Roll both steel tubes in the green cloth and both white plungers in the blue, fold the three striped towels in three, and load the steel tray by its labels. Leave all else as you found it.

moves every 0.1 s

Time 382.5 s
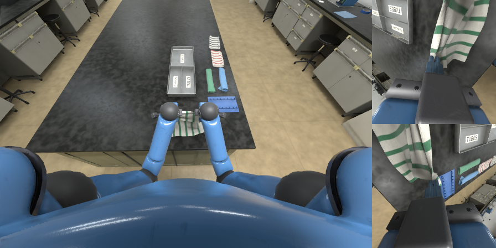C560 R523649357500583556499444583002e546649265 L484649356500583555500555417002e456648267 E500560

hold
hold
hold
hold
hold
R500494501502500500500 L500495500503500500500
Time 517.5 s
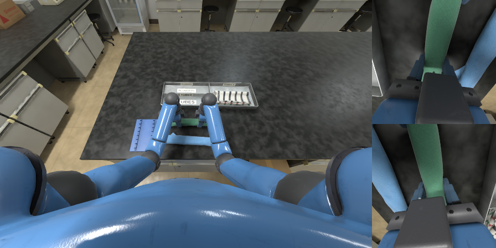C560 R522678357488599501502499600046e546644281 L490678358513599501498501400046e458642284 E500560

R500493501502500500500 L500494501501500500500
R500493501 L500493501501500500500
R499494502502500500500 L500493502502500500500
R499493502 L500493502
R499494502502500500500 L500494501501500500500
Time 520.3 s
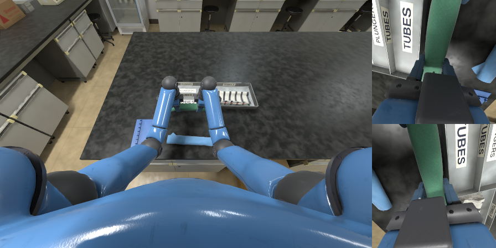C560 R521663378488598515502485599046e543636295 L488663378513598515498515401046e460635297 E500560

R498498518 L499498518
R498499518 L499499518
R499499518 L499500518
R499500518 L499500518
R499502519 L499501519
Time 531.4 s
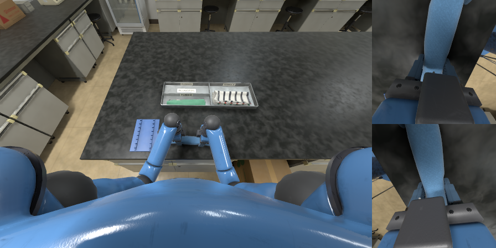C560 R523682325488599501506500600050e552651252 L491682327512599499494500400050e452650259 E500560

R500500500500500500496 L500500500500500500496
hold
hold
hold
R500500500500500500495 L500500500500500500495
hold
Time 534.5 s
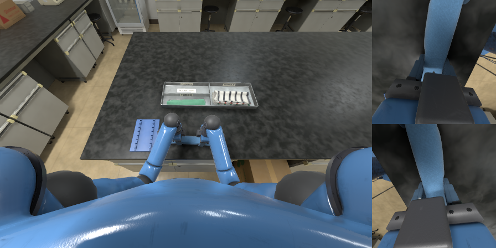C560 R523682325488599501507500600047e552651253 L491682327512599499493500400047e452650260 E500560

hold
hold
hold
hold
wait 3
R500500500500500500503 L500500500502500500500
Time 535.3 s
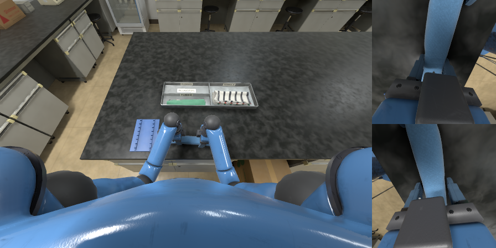C560 R523682325488599501507500600064e552651253 L491682328512599499493500400046e452650260 E500560

L500499500504500500500
R500500500500500500504 L500499500507500500500
L500498501510500499504
R500500500 L500497501513500499500
L500497501514500499504
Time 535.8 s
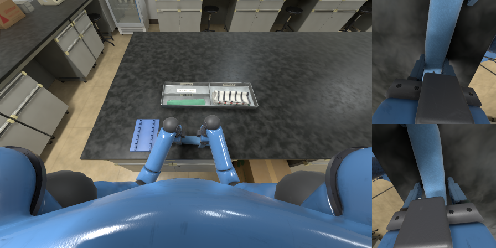C560 R523682325488599501507500600068e552651252 L491681328513598514493515401044e449651253 E500560

L500497501513500499500
L500496501513500499504
L501496501513500499500
L500496501513500499500
L500496501513500499504
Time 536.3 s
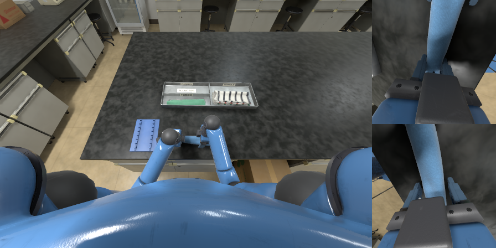C560 R523682325488599501507500600068e552651252 L491679328515592537494539408038e443651242 E500560

L500497501513500499504
L500498501512500499504
L500497501511500499504
L500497500511500499500
L500497500511500499504
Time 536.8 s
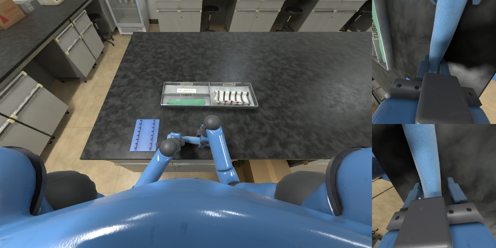C560 R523682325488599501507500600068e552651252 L491678329516581557495558419026e436649233 E500560

L500498500509500499500
L500498501507500500504
L501498501504500500500
L500499500
hold
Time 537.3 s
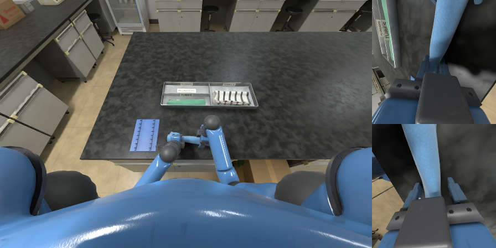C560 R523682325488599501507500600068e552651252 L491677329517574565495567426025e432648230 E500560

hold
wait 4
R500500500500500500493 L500500500501500500500
hold
hold
hold
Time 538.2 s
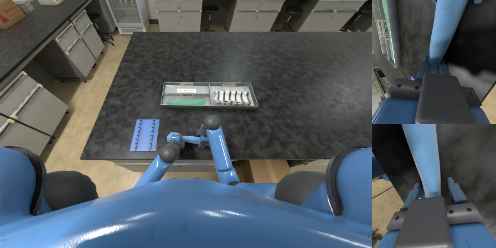C560 R523683325488599501507500600068e552651252 L491677329517574566495567426025e432648229 E500560

hold
R500500500500500500495
hold
hold
R500499500500500500493
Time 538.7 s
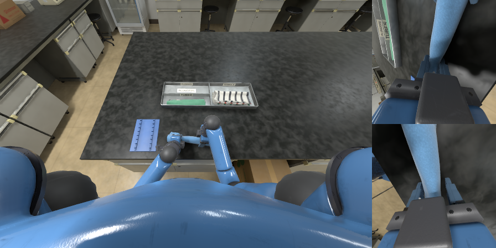C560 R523683325488599501507500600056e552651252 L491677329517574566495567426025e432648229 E500560

hold
R500500500500500500497
R500500500500500500493
R500500499500500500493
R500500499500500500493
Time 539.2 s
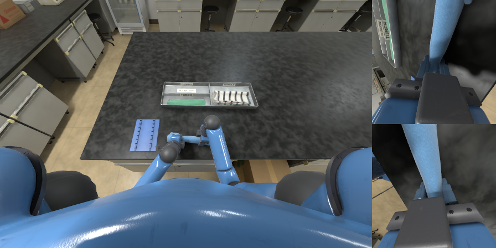C560 R523683325488599501507500600039e552651252 L491677329517574566495567426025e432648229 E500560

R500500500500500500493
hold
R500499500500500500497
hold
R500500500
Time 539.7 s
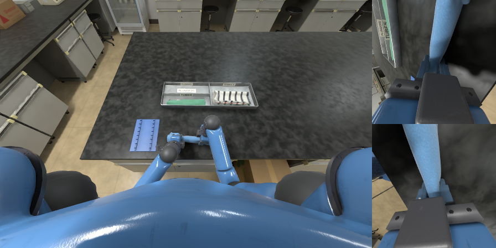C560 R523682325488599501506500600030e552651252 L491677329517574566495567426025e432648229 E500560

R500500500500500500494
hold
hold
hold
hold
R500500500500501500500
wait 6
L500499499500500500519
hold
hold
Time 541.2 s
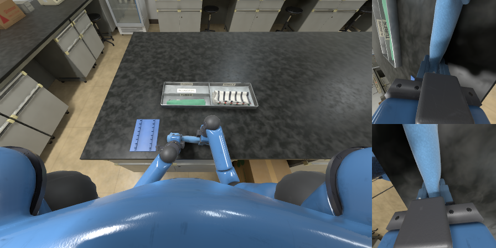C560 R523683325488599501506500600029e552651252 L491677329516574566495567426025e432648229 E500560

hold
hold
R500500500500500500504
hold
hold
hold
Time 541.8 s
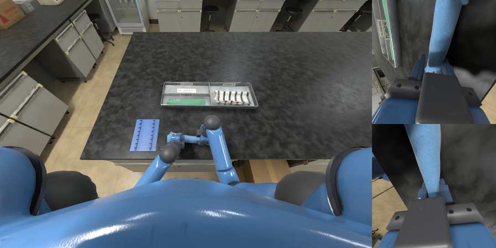C560 R523683325488599501507500600029e552651252 L491677329517574566495567426044e432648229 E500560

hold
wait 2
L500500500499500500506
L500500500496500500500
L500500500493500500513
L500501500491500501500
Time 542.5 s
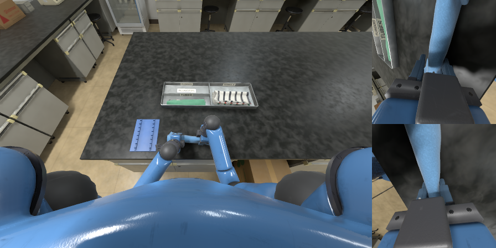C560 R523683325488599501507500600029e552651252 L491677329516578560495562421050e434649231 E500560

L500501500490500501518
L500501499488500501500
L500502499487500501506
L500503500486500501500
L500504499486500501500
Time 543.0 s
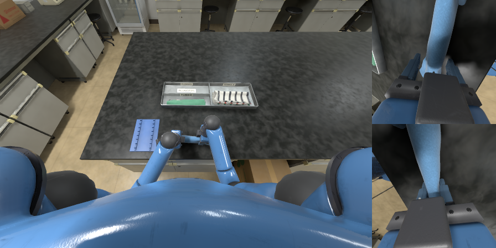C560 R523683325488599501507500600029e552651252 L491678329515590540494541409068e442651240 E500560

L500504499486500501500
L500504499485500501500
L500504499485500501500
L500504499486500501500
L500504499488500501500
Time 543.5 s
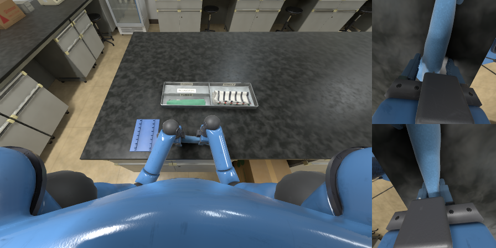C560 R523683325488599501507500600029e552651252 L491681328513598514493515401068e449651252 E500560

L500503499489500501497
L500503498491500501497
L500503499493500500500
L500502499494500500500
hold
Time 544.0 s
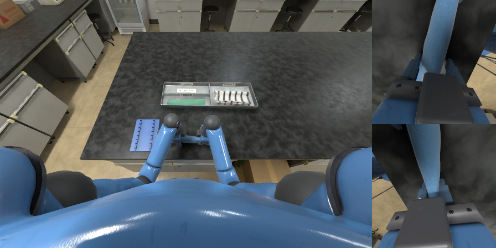C560 R523683325488599501507500600029e552651252 L491682327512599500493501400065e452650259 E500560

hold
L500500500499500500500
L500500500499500500493
hold
hold
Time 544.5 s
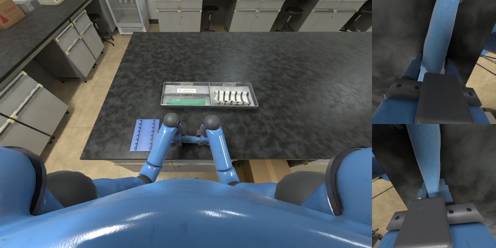C560 R523683325488599501507500600029e552651252 L491682327512599499493500400058e452650259 E500560

L500499500501500500493
hold
hold
L500500500500500500493
hold
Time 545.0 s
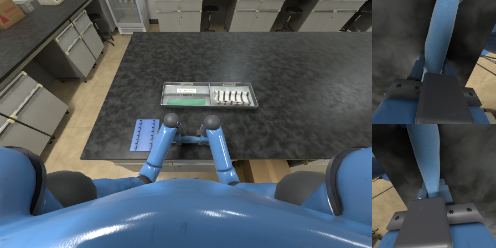C560 R523683325488599501507500600029e552651252 L491682327512599500493501400046e452650259 E500560

L500500500499500500493
hold
L500500500500500500494
hold
hold
hold
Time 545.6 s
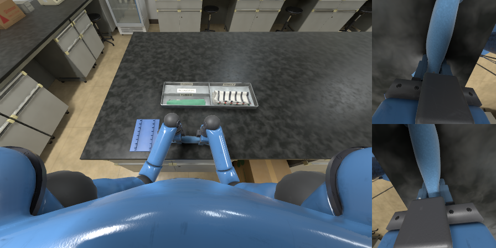C560 R523683325488599501507500600029e552651252 L491682327512599499493500400033e452650259 E500560

L500499500500500500493
hold
L500500500
L500500500500500500493
hold
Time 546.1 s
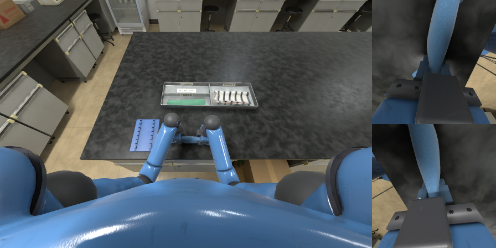C560 R523683325488599501507500600029e552651252 L491682328512599499493500400028e452650259 E500560

hold
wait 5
R500498500 L500499500
R500497500 L500497500501500500500
R500495501501500500500 L500495500
R500494501502500500500 L500495500501500500500
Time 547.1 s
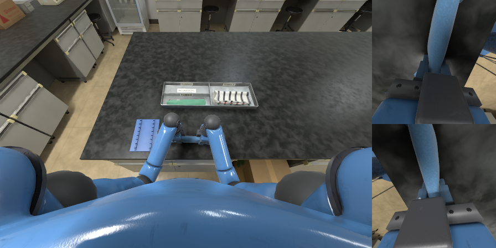C560 R523681325488599502506499600029e552651253 L491681328512599500493501400028e452650259 E500560

R500493501502500500500 L500493501502500500500
R500492501502500500500 L500492501502500500500
R500491502502500500500 L500492502502500500500
R500491502503500500500 L500492502503500500500
R500490503504500500500 L500490503504500500500
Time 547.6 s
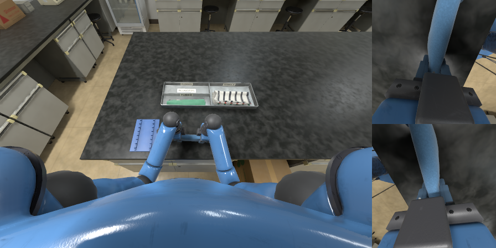C560 R523677326488599507506494600029e552651253 L491677328512599505493506400028e452650259 E500560

R500489505504500499500 L500489504504500500500
R499487507505500499500 L499487507505500500500
R499486509506500500500 L499486509506500499500
R499485512507500500500 L499485511507500499500
R499485513507500499500 L499486512507500500500
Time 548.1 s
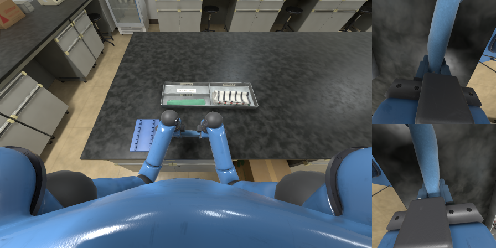C560 R523670331489598517506483598029e551651254 L491670333513598516494517402028e452650260 E500560

R499487513506500499500 L499487513506500500500
R499489515505500500500 L499488514505499500500
R499489519505500500500 L498489517505499500500
R498489522504499500500 L498490521504500500500
R498490524503500500500 L498490524503500500500
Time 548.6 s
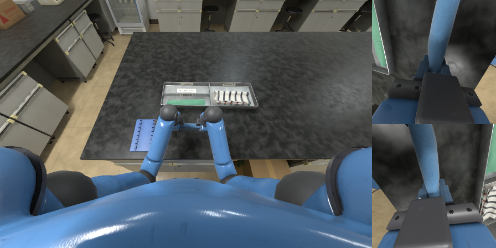C560 R522664341489596525505475597029e549650261 L490664343513596524495525403028e454649265 E500560

R498491527504500500500 L498490527504500500500
R498491529504500500500 L498492528504500500500
R498492530503500500500 L498492529503499500500
R498493529503500500500 L498493529503499500500
R498494529504500500500 L498494529503500500500
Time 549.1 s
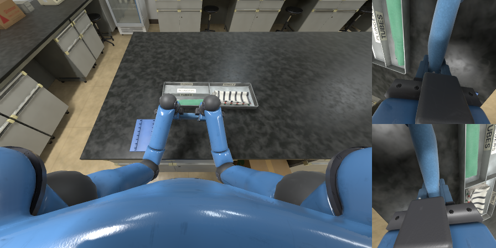C560 R521660357489594531505469595029e546647273 L489660359513594530496531405028e457646276 E500560

R498495531 L498495530503500500500
R498495532503499499500 L498495531503499500500
R498496533503499500500 L498496532503499500500
R498497533503500500500 L498496532503500500500
R498497532503500500500 L498497531503500500500
